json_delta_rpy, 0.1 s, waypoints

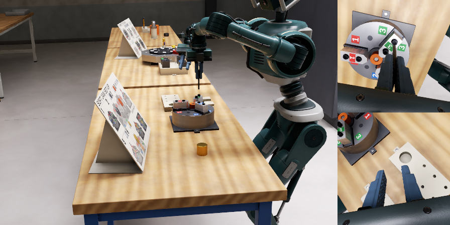R 402 -302 200, 31 55 -77, 86 -50 -1, 26. L 364 -81 205, 0 0 -100, -100 2 0, 6. Base. Camera 671 1836 692, -8 -94 -32, -100 9 -2

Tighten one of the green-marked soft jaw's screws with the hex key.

{"right": {"position": {"x": -0.5, "y": 0.8, "z": 0.1}, "rotation": {"roll": -0.1, "pitch": -0.3, "yaw": -0.3}}, "left": {"position": {"x": -3.7, "y": -0.2, "z": -0.7}, "rotation": {"roll": 0.0, "pitch": 0.0, "yaw": 29.0}, "grip": 0.00}, "base": {"forward": 0.2, "left": 0.1, "turn_left": 0.0}}
